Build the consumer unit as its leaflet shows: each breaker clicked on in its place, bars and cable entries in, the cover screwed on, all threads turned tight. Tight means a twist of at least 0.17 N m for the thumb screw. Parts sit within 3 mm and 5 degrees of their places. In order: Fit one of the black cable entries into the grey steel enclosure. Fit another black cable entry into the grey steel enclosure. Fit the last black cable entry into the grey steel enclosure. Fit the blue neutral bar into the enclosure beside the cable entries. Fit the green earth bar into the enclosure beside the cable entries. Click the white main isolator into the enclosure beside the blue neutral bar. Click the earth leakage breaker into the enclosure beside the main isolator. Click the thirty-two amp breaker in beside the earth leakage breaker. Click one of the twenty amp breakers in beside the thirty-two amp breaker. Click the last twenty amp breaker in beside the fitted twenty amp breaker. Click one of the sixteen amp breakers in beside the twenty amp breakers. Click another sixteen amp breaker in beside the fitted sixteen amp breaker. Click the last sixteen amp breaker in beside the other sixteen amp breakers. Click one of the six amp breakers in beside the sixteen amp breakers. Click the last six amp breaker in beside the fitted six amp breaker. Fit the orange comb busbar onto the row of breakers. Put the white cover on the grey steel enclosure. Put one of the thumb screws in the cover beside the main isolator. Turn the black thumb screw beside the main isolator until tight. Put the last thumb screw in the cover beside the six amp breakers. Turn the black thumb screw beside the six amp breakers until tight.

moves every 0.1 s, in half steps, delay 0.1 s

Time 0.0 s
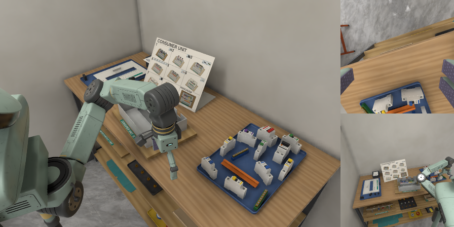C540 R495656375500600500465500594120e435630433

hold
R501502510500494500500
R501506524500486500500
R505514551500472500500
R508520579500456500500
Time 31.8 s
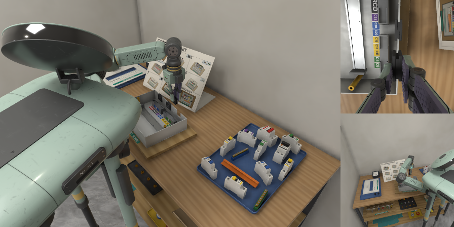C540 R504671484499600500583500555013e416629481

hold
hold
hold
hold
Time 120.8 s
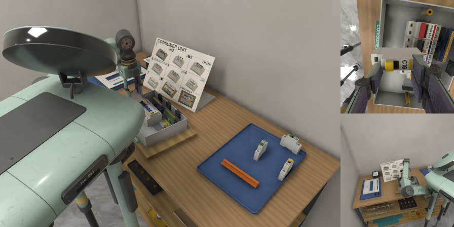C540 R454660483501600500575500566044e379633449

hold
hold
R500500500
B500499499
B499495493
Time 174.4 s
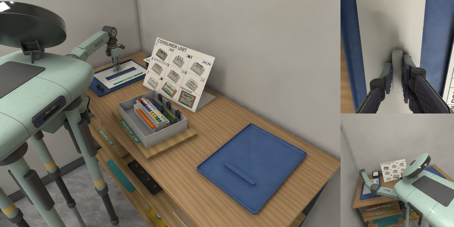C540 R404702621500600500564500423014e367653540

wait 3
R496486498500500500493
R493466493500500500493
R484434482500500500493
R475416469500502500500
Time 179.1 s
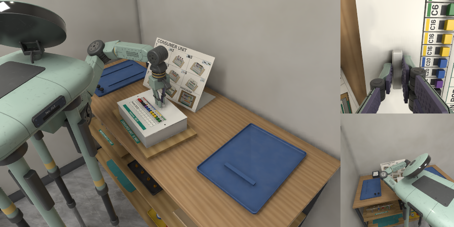C540 R485681491499600500416499446013e409635537

hold
hold
R500502500502500500512
hold
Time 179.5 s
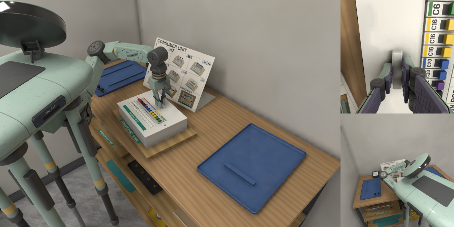C540 R485682491499600499416498445013e409636538

hold
hold
R500496500
R498484500502500498500
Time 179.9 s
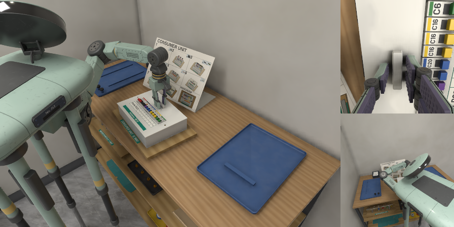C540 R485683491499600500416499445026e409636537

R493470505502500498520
R467464525
R437468546
R415486559498498500500
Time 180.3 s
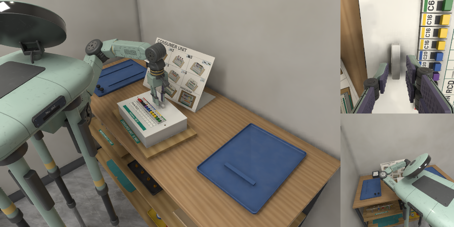C540 R482677493499600501416500445029e405634537

R404500568
R404508570e374516495
R402510570e373508481
R400508570502498502500e371500466
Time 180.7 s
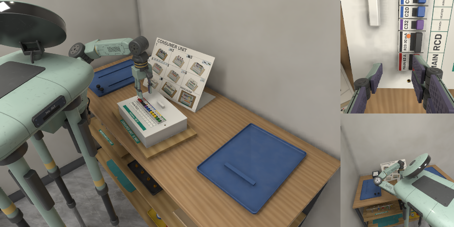C540 R462676508500600500417500445046e380638539

R400508572e378504459
R404508568500498502500e387500450
R404508568e397506447
R400508572500498500500e400500435
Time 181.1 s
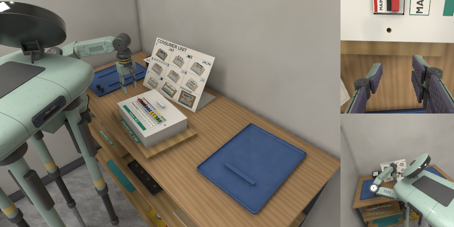C540 R441678523500600500417500444046e354639530

R402508572e414504437
R404508568e429494434
R404508568500498502500e440498439
R402508572e449512450
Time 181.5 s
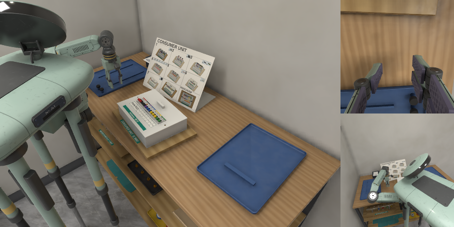C540 R419680538501600500418500443046e334640516

R406510569e459500451
R413520563e466498456
R424530554502498500500e473514471
R454538535
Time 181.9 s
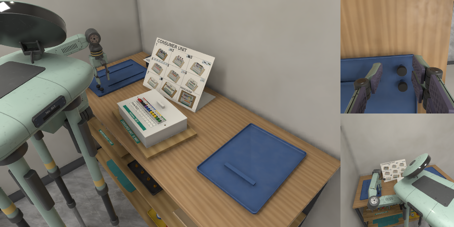C540 R398682553500600499418500442046e324641505

R484536514
R498524504
hold
hold
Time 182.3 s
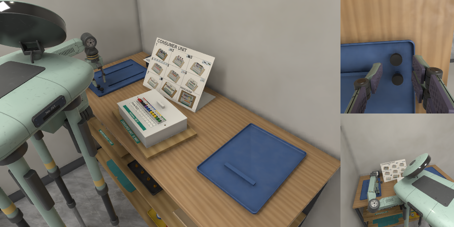C540 R392689558501600500419500442046e321645504

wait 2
R502500500
hold
R502500500
hold
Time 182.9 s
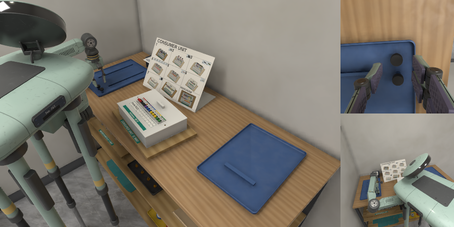C540 R392689558500600500419500442046e321645504

hold
hold
R500510500500500500486
R500520500
R500534500
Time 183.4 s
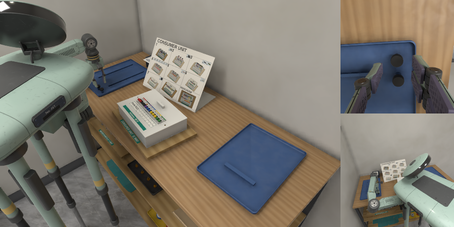C540 R392691558500600500419500442042e321646504

R500544502
R500538502
R500524500
R500512500
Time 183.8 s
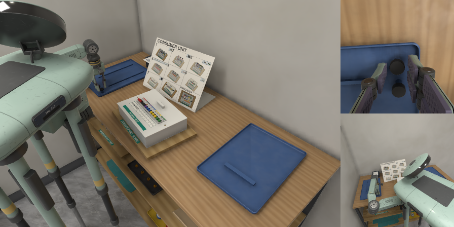C540 R392699558500600500419500442032e321650504

hold
hold
R500500500500500500490
hold
hold
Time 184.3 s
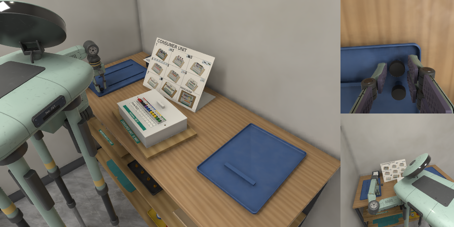C540 R392700558500600500419500442031e320650504

hold
hold
hold
R500484500500500500490
R502464498500500500490
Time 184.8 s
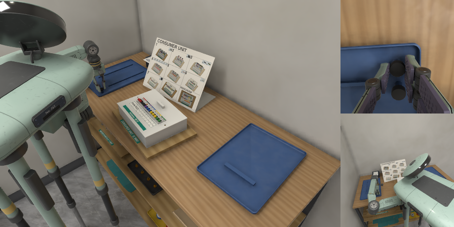C540 R392700558500600500419500442023e320650504

R507436495500500500490
R517416488
R539412470
R563424452
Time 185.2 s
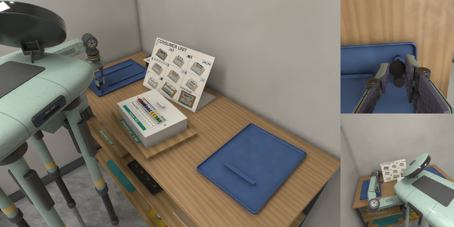C540 R394687557500600500419500442023e322644504

R579454440
R590476433
R594488431e546458525
R596492430e553462532
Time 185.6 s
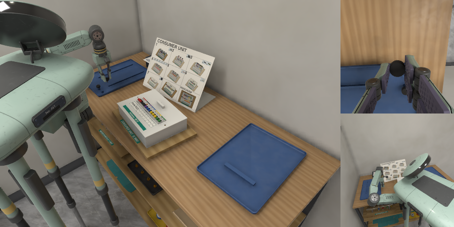C540 R410675545500600501419500442022e330634508

R594492427e559490550
R596492428e568496557
R594494429e578500561
R594492429e587492555
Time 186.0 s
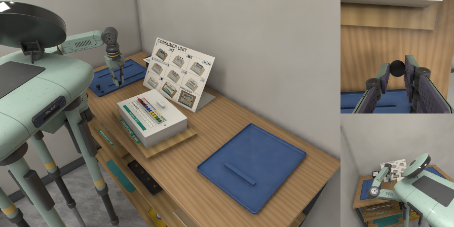C540 R431673529500600500419500442022e343629518

R592492431e595498554
R579494440e588496541
R557502458e567506531
R533508477e543522527
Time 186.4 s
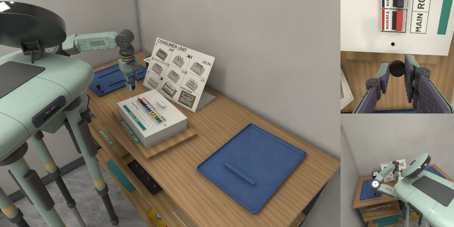C540 R450671514500600500419500442022e363627529

R515508492e522522518
Re507508507
hold
hold
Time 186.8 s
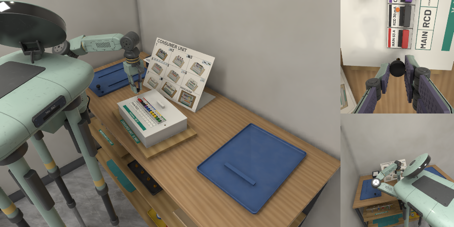C540 R455673511500600500419500442022e369630533

hold
hold
R498510500
R498520500
R500524502
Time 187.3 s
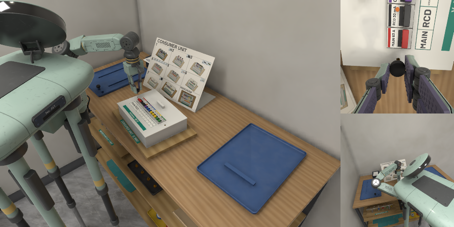C540 R454673511500600500419500442022e368631533

R500520500
R500516500
R500514500
R500512500
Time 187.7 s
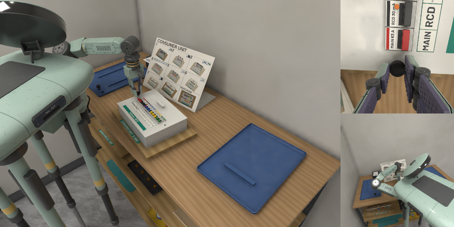C540 R454678511500600500419500442022e368633533

R500512500
R500508500
R500506500
hold
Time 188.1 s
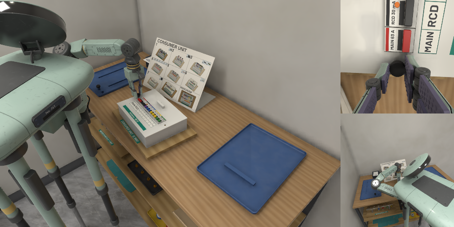C540 R454680511500600500419500442022e368634534

hold
R500500500
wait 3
R500502500500540500504
R500502500500582500500
R500502500500598500500e512532515
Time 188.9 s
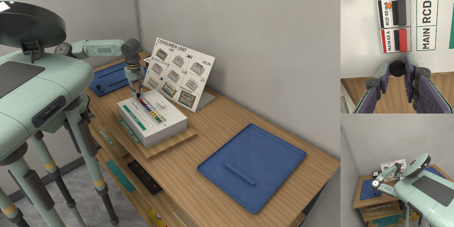C540 R454680511500600500408500460023e369636535

R500502500500598500500e507516507
R500502500502600500500e500502502
R500502500500600500500e502502502
R500502500500598500500e500500500
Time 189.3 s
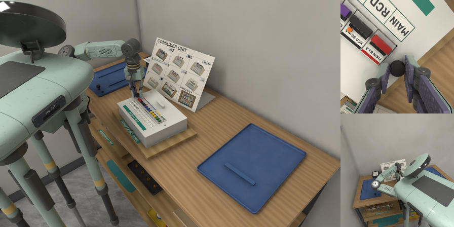C540 R454680511500600500405500532023e370640537

R500502500500586500510e500498498
R500502500500510500506
R500502500500434500500e482452476
R500500500500396500500
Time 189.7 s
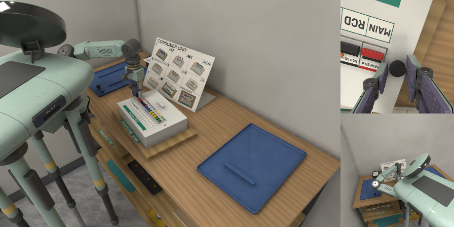C540 R454681511500600500419500558029e370639537

R500498500500392500500e490470483
R500500502500388500500e498502500
R500500502500390498500e502510504
R500500500500388500500e500502502
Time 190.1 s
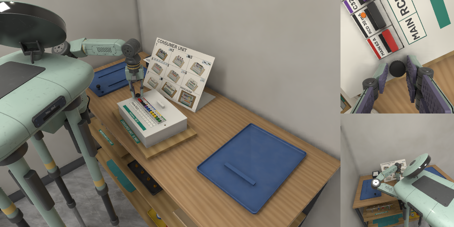C540 R454681511500600500402500480029e368632533

R500500498500404500488e504508504
R500500500500482500500
R500500500500566500500
R500500500500604500500e519552526
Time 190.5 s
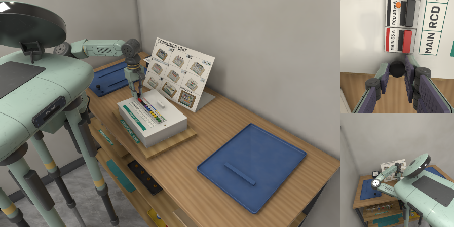C540 R454681511500600500415500447023e368635534

R500500500500610500500e511526513
R500500500500612500492e500500500
R500500500500608500500e496490496
R500500500500608500504e502504502
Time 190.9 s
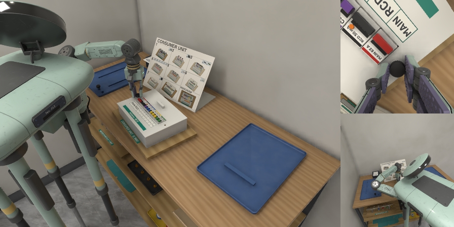C540 R454681511500600500404500527023e370641537

R500500500500596500510e498496498
R500500500500520500506e488464483
R500500500500436500500
R500500500500396500500e486460478
